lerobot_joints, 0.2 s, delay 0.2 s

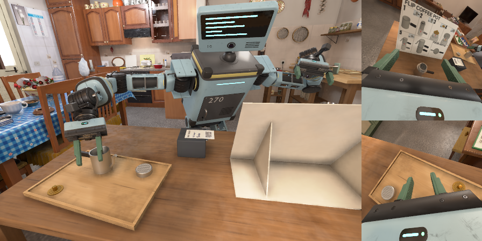R joints 88 95 -57 83 -69 45 -26, 526 -664 103, 72 7 -69, 11 -99 1, 44. L joints 80 70 -15 140 -99 60 38, 461 216 266, 71 -59 -38, -57 -80 19, 110. Torso joints 321. Base. Camera 1019 -518 389, -90 24 -37, 28 96 -3
{"right_j1.pos": 88.3, "right_j2.pos": 95.5, "right_j3.pos": -57.2, "right_j4.pos": 82.6, "right_j5.pos": -68.5, "right_j6.pos": 45.4, "right_j7.pos": -26.0, "right_grip.pos": 40, "left_j1.pos": 80.2, "left_j2.pos": 70.1, "left_j3.pos": -14.5, "left_j4.pos": 140.4, "left_j5.pos": -99.3, "left_j6.pos": 60.2, "left_j7.pos": 38.2, "left_grip.pos": 100, "t1.pos": 321.2, "forward.pos": 0.0, "left.pos": 0.0, "turn_left.pos": 0.0}

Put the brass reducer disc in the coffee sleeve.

{"right_j1.pos": 88.8, "right_j2.pos": 89.1, "right_j3.pos": -54.6, "right_j4.pos": 59.4, "right_j5.pos": -61.9, "right_j6.pos": 52.6, "right_j7.pos": -42.6, "right_grip.pos": 40, "left_j1.pos": 80.2, "left_j2.pos": 70.1, "left_j3.pos": -14.5, "left_j4.pos": 140.4, "left_j5.pos": -99.3, "left_j6.pos": 60.2, "left_j7.pos": 38.2, "left_grip.pos": 100, "t1.pos": 321.2, "forward.pos": -0.1, "left.pos": 0.1, "turn_left.pos": 0.0}
